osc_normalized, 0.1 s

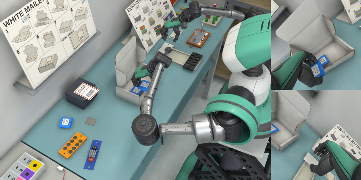R 494 -267 1018, -1 0 -100, 99 13 -1, 37, tips 15 21 124, 21 72 125, 4 73 125, -13 73 121, -27 75 109. L 480 26 960, -10 0 -100, -100 -1 10, 51, tips 15 -12 125, 21 -78 125, 4 -79 125, -13 -79 122, -28 -74 109. Base. Camera 10 925 2062, 33 -57 -75, -87 -50 -1

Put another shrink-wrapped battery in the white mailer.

[0.000, 0.000, 0.000, 0.000, 0.000, 0.000, 0.23, 0.000, 0.000, 0.000, 0.000, 0.000, 0.000, 0.000, 0.000, 0.000, 0.000, 0.000, 0.000, 0.000, 0.000, 0.000, 0.055, -0.104, -0.027, 0.001, -0.033, 0.003, 0.25, 0.000, 0.000, 0.000, 0.000, 0.000, 0.000, 0.000, 0.000, 0.000, 0.000, 0.000, 0.000, 0.000, 0.000, 0.000, 0.000, 0.000, 0.000]
